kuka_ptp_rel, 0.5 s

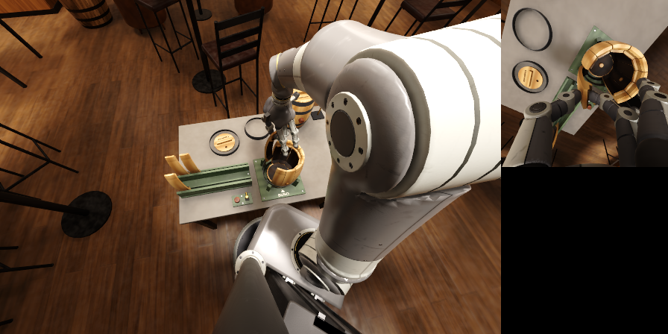R joints -72 15 -36 115 -6 63 125, 411 296 343, 0 -1 -100, -37 -93 0, 9, tips 0 -17 175, 30 99 175, 0 16 177, -30 99 175. Torso joints 831. Base. Camera -7 185 918, 37 20 -91, 47 -88 0

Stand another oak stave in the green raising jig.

PTP_REL {A1 3.66, A2 5.78, A3 1.98, A4 2.06, A5 6.85, A6 -7.65, A7 -2.75}
GRIP(0.0)
